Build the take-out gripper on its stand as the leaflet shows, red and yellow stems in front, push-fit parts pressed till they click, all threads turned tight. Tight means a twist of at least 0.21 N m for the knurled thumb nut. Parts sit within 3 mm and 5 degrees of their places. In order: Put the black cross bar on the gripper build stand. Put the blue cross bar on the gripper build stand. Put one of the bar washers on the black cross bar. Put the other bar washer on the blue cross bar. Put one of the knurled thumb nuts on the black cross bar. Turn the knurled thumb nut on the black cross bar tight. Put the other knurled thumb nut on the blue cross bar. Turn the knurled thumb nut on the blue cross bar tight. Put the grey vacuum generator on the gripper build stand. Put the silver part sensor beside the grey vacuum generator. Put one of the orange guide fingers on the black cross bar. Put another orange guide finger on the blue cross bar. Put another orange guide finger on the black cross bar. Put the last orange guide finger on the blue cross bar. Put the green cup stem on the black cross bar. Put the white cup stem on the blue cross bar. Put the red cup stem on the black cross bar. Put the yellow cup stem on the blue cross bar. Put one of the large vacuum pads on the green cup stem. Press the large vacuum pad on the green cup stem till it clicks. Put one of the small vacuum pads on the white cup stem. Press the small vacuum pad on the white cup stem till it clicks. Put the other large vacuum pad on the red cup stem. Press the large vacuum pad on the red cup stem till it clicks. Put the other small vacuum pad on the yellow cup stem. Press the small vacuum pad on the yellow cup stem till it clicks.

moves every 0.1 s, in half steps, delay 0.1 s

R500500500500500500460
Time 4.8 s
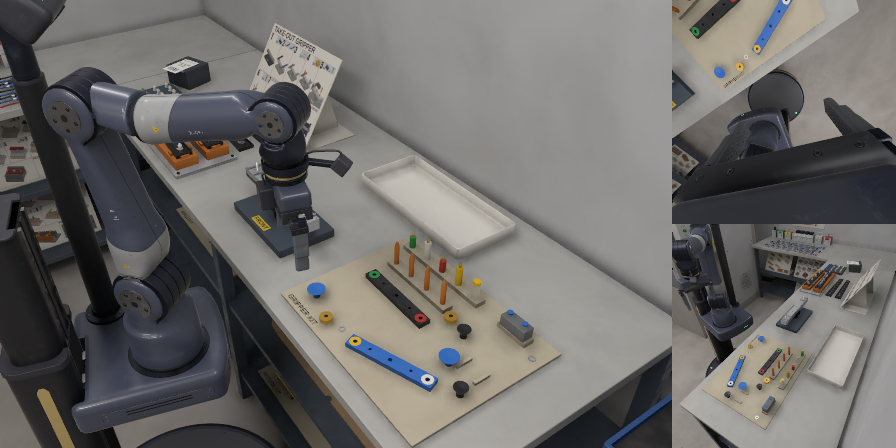C537 R475660447499600500531500405110e396608474

R511512515500494500460
R530530538500482500460
R541546548500472500460
R543556549500466500460
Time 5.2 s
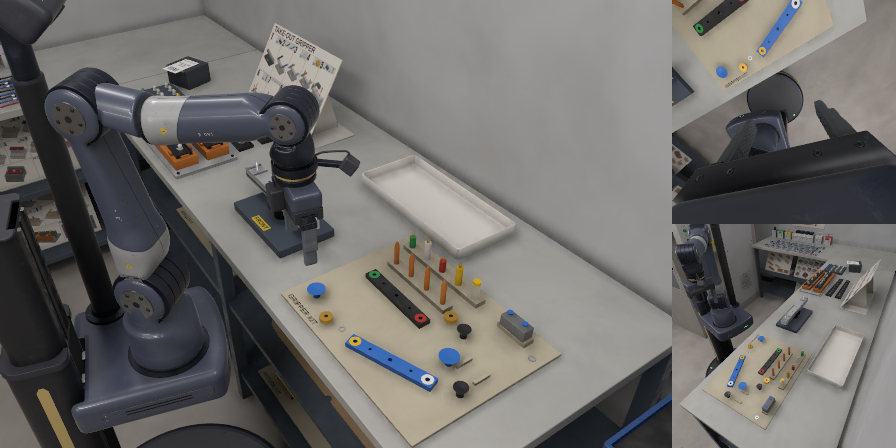C537 R479664453499600499539500408081e398608473

R538560547500466500467
R536558544501464498500
R533554541503464499500
R529550535503464499500
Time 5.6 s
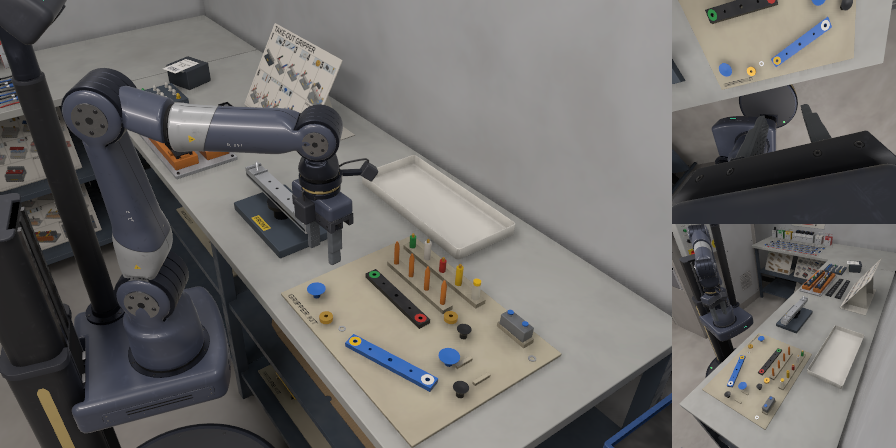C537 R487675462499600499560499420050e404608471

R529550535501464498500
R529548535500464500500
R529546535500464500500
R527546534501464498500
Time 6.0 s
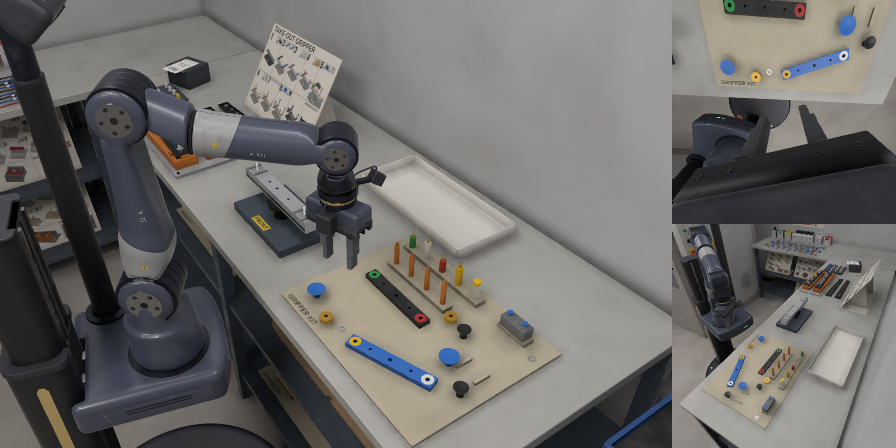C537 R493687470499600499580500440044e413608471

R526546534501464498500
R526546532500464500500
R526546532500464500500
R528546532503464499500
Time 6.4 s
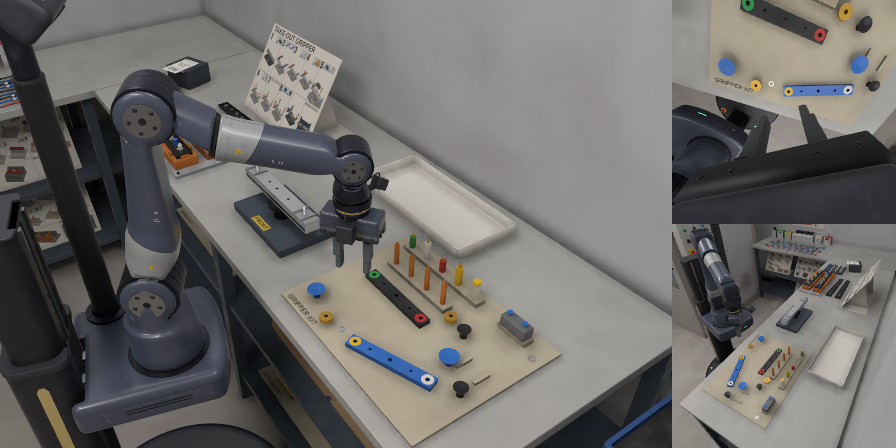C537 R499697477500600499593500464044e421609472

R526544532503466499500
R526546532500464500500
R527546534500464500500
R529546535501464498500
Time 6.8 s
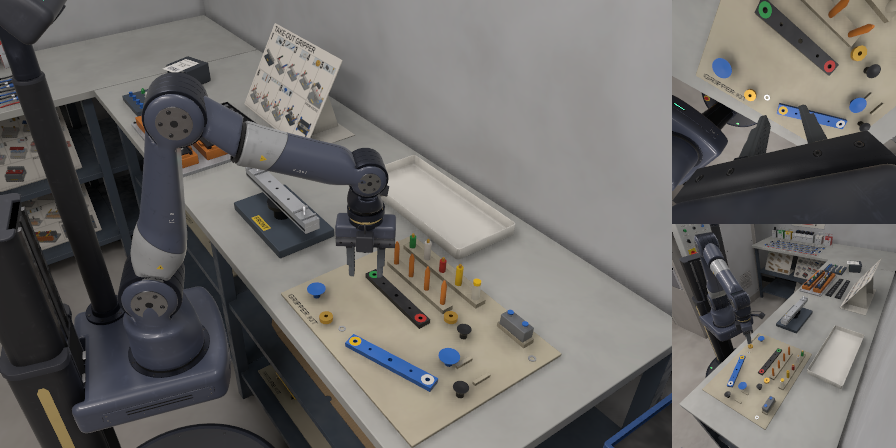C537 R506709486499600499600501495044e432612474

R527548534501464498500
R529552535501464498500
R530554538501464498500
R532556540500464500500
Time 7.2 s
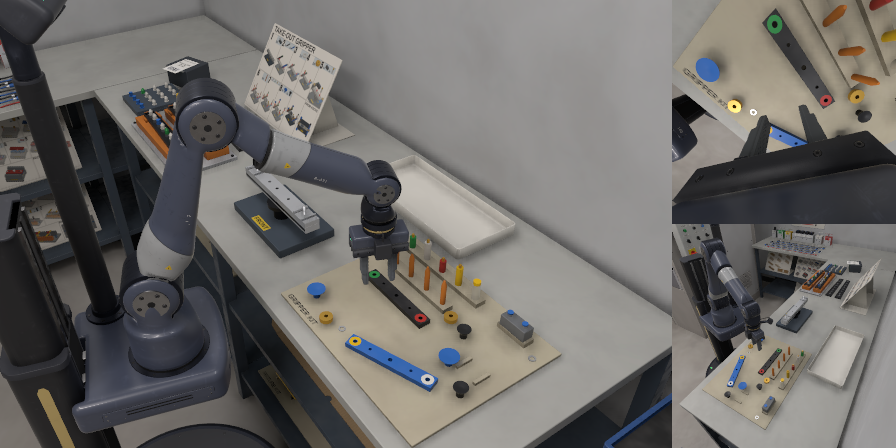C537 R513720494500600500597500522044e442616478

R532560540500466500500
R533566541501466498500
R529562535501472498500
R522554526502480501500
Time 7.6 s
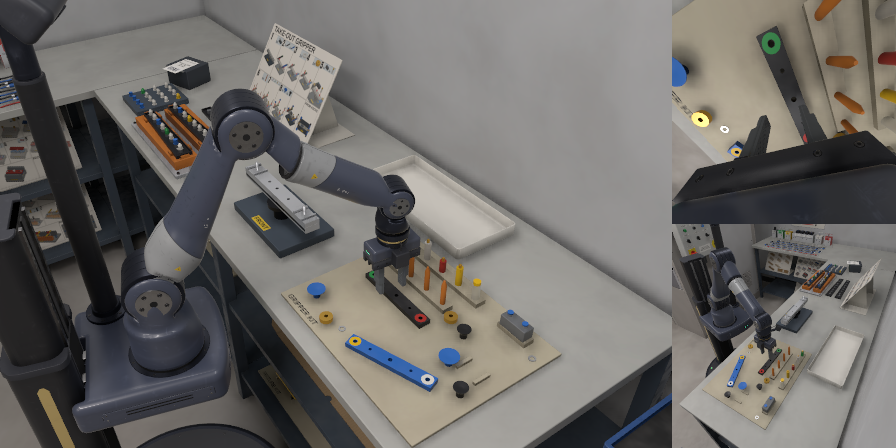C537 R520734503500600499588501547044e455623484

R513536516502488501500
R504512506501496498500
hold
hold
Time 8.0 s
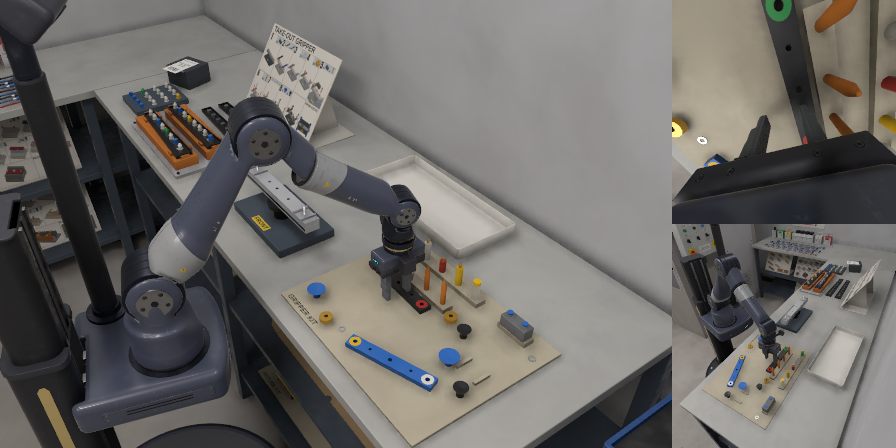C537 R523740506500600500584500554044e461629487

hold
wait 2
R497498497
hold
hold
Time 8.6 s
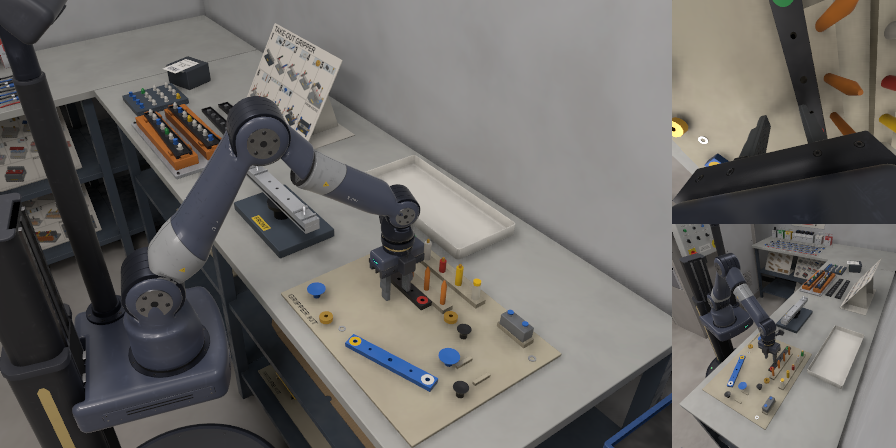C537 R523740506500600500584500553044e461628487

R496498505
R485496528
R470496555
R460494575
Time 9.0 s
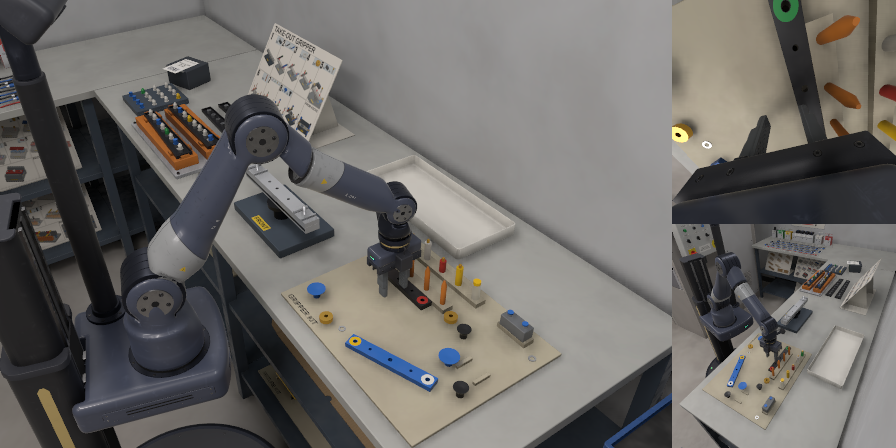C537 R521740510500600500585500553044e460628488

R456494586500498500500
R461494588
R472494583
R493496566
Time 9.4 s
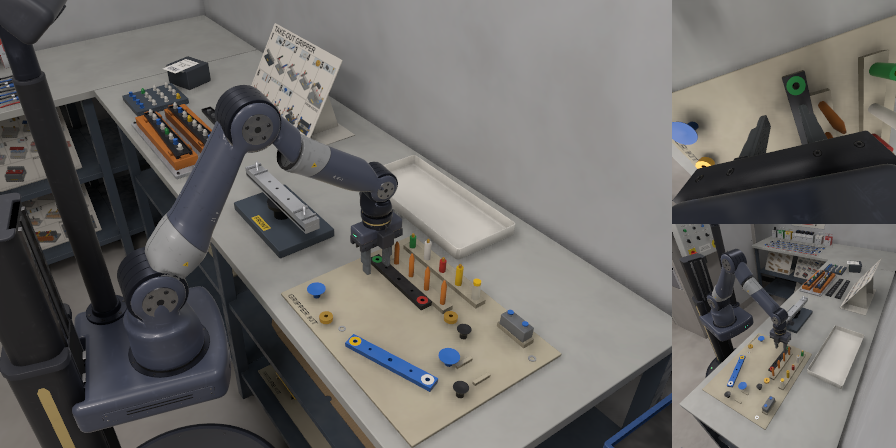C537 R513739529500600499584500554044e455627497

R512498547
R512500524
hold
hold
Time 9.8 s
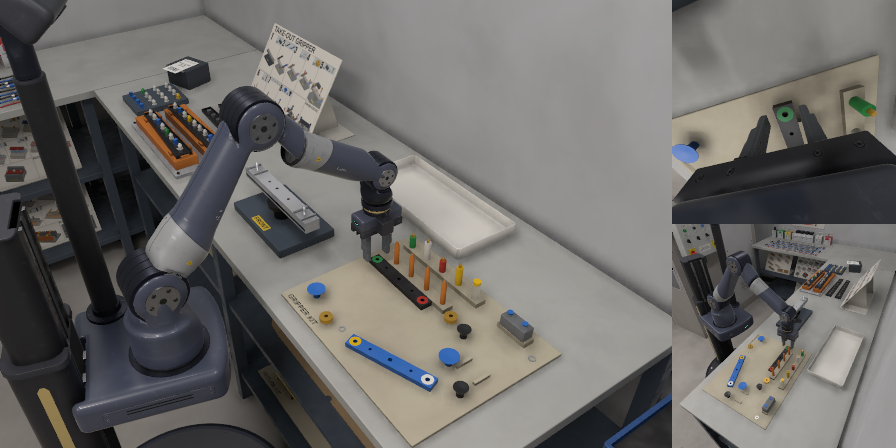C537 R514738537500600499584500554044e456630502

R499498497
R499500497
R501514496
R502526494
R500520496
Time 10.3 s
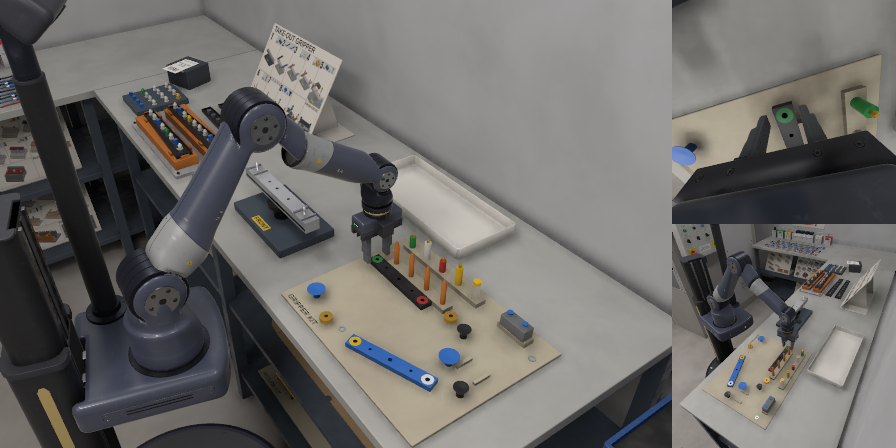C537 R514741537500600500584500554044e457631502

hold
hold
hold
R499498497500500500460
R499498497500500500460
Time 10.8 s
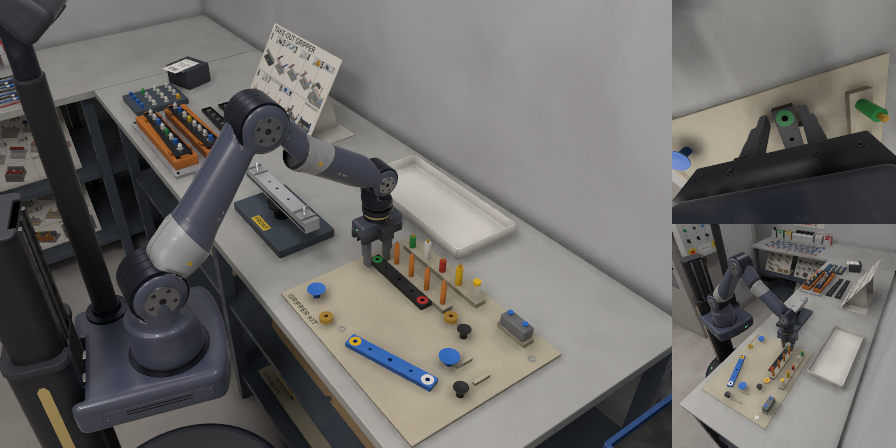C537 R514742537500600500584500554044e458632503

R500498500500500500460
hold
hold
R499500497
R494498493
